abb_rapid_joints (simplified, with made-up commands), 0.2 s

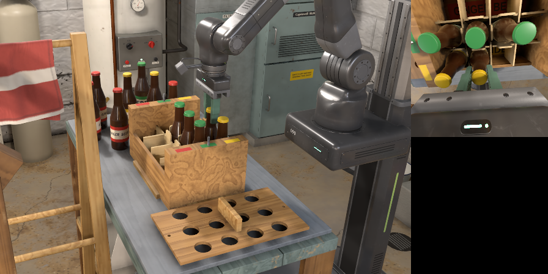R joints -7 31 98 0 50 7, 491 -12 192, 0 0 -100, 0 -100 0, 29. Torso joints 528. Base. Camera 1050 1099 741, -39 -81 -44, -90 43 3
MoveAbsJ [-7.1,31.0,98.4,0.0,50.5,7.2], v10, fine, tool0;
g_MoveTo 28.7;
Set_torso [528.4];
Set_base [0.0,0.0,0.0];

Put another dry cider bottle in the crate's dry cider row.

MoveAbsJ [-7.1,31.1,98.4,-0.1,50.5,7.3], v10, fine, tool0;
g_MoveTo 47.7;
